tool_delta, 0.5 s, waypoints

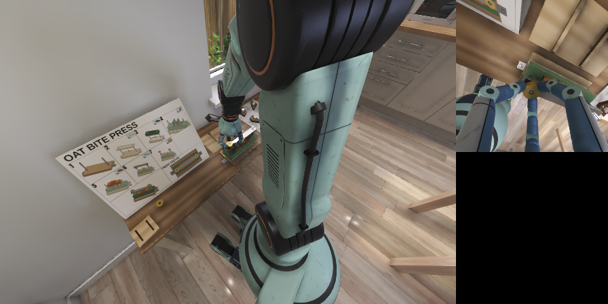R 8 516 426, -1 100 0, 77 0 64, 23, tips 0 -20 146, 16 9 145, -16 11 145. Base. Camera 628, 0 81 59, 100 0 0

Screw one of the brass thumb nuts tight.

R499499500500500579485t500513494i484491492m513485491 B500500500
